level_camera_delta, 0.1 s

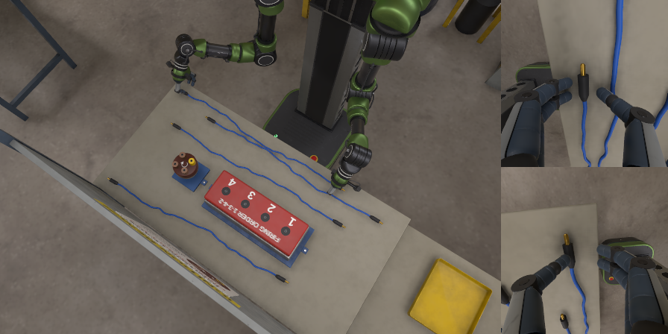R -384 1467 896, 0 100 1, 57 0 82, 39, tips 0 -29 145, 12 26 146, -12 26 146. L 267 1476 413, 2 100 2, -67 3 -75, 35, tips 0 26 145, 12 -26 147, -12 -26 147. Base. Camera 2313, -6 95 32, 100 6 0

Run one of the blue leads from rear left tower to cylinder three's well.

R504515503502500498497t500499500i500495500m500495500 L500506501500500500492t500496500i500505500m500505500 B500500500
